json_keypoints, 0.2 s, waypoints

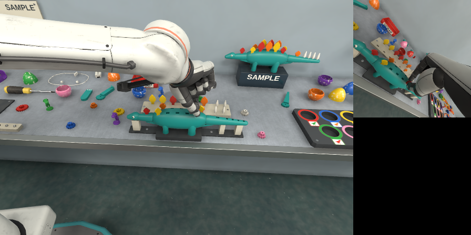R 297 -583 117, 2 -36 -93, 97 -23 11, 0, tips 20 55 176, 23 81 178, 9 64 90, -14 61 80, -31 60 73. Base. Camera -174 -465 491, 75 -10 -65, -12 -99 1
{"arm": {"points": [295.2, -540.3, 229.1, 287.7, -580.7, 115.8, 307.0, -585.3, 118.0], "thumb": [20.5, 54.6, 176.1], "index": [22.8, 81.3, 178.1], "middle": [9.3, 63.9, 89.9], "ring": [-14.3, 60.8, 79.7], "little": [-31.4, 59.7, 72.5]}, "base": [0.0, 0.0, 0.000]}

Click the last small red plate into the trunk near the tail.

{"arm": {"points": [298.0, -537.0, 244.2, 288.5, -576.9, 130.8, 311.7, -582.5, 133.4], "thumb": [21.5, 48.9, 176.3], "index": [21.9, 85.7, 178.5], "middle": [9.3, 63.9, 96.9], "ring": [-14.3, 57.8, 87.7], "little": [-31.4, 57.7, 76.5]}, "base": [0.0, 0.1, 0.000]}
